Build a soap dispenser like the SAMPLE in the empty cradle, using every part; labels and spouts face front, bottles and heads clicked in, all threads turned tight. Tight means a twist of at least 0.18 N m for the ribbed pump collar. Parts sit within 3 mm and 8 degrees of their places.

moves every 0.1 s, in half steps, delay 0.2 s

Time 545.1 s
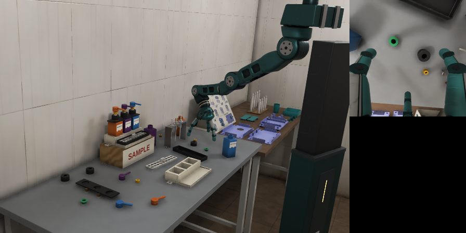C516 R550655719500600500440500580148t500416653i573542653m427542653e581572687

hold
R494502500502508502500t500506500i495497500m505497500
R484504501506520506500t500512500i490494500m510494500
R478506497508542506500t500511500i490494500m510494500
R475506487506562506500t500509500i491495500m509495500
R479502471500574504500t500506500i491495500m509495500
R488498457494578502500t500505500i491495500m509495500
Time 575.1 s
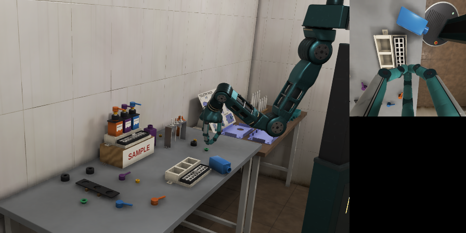C516 R548629616500600500548500412000t500492653i506504653m493504653e613604607

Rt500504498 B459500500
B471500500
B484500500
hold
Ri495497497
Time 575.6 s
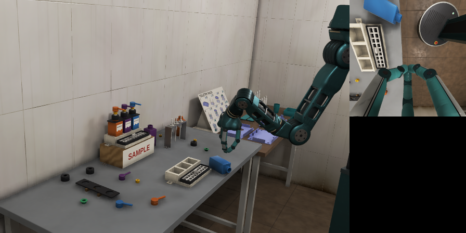C516 R563629595500600501548501412000t500492653i507504653m493504653e628604587

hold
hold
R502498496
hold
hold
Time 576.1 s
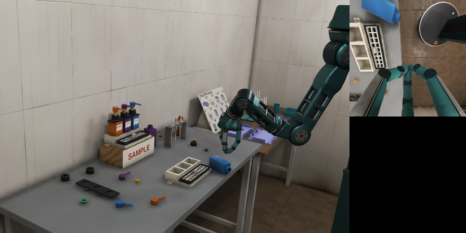C516 R563630596500600500548500412000t500492653i507504653m493504653e629604586

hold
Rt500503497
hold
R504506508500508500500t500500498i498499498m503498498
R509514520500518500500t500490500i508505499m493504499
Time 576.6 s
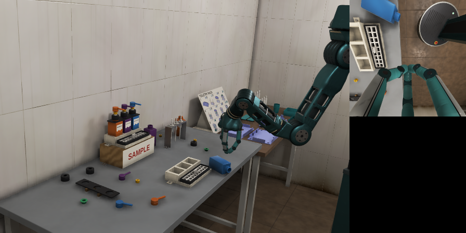C516 R563629595500600500548500412000t500492653i507504653m493504653e629604586

R518530543500536500500t500480501i518510500m484509500
R527546567500556500500t500479500i520512500m481511500
R530556584500570500500t500486500
R532558588500576500500i507504500
R532560584502574500500
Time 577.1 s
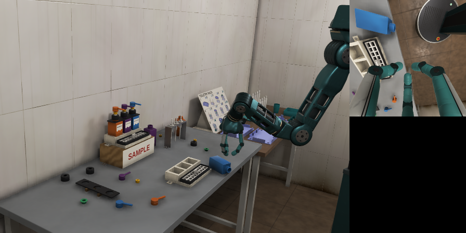C516 R566636604500600500523500403030t500475653i520511653m481511652e631605589

R530562576502568500500
R521552555502550500500
R512538533500528500500t500501500
R503522514500512500500
R500510504
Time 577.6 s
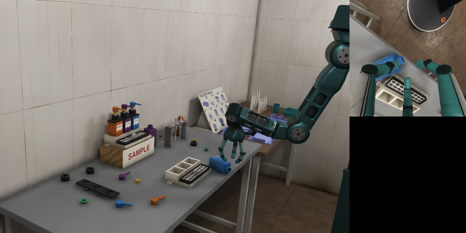C516 R574651624500600500462500407045t500469652i527515653m474515652e632605596

hold
R500500498
hold
R500504498
R498514496
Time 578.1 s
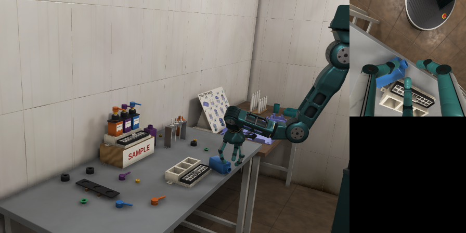C516 R575654626500600500457500410044t500470652i527515653m474515652e631605596

R498528496
R500542498
R500544500
R500536500
R500522500
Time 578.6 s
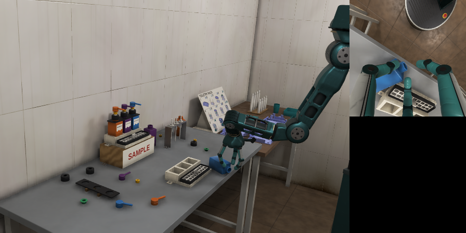C516 R574660625500600500457500409044t500470652i527515653m474515652e631605596

hold
hold
Ri499500500
Rt500505500i496497500m504498500
hold
Rt500505500i495497500m504498500
